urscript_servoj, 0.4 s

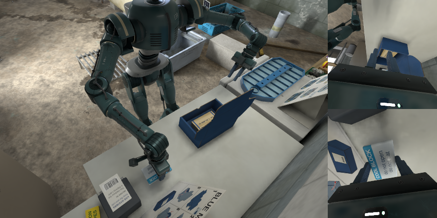R joints 76 44 -80 59 81 -84 -72, 575 -377 76, 0 0 -100, -100 7 0, 70. L joints 64 64 -60 106 104 -80 -51, 437 225 180, 1 -49 -87, 100 1 1, 26. Torso joints 446. Base. Camera 803 -549 802, -49 41 -77, 60 80 4
servoj([1.3201, 0.7680, -1.3962, 1.0211, 1.4176, -1.4726, -1.2557]) # right
rq_move(94) # right
servoj([1.1249, 1.1107, -1.0442, 1.8562, 1.8095, -1.4046, -0.8840]) # left
rq_move(195) # left
set_torso([0.446])
set_base([0.000, 0.000, 0.0000])

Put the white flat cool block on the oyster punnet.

servoj([1.3690, 0.9988, -1.3822, 1.4203, 1.4618, -1.5712, -1.0898]) # right
rq_move(103) # right
servoj([1.1260, 1.1116, -1.0435, 1.8580, 1.8101, -1.4056, -0.8826]) # left
set_base([0.000, 0.000, -0.0001])
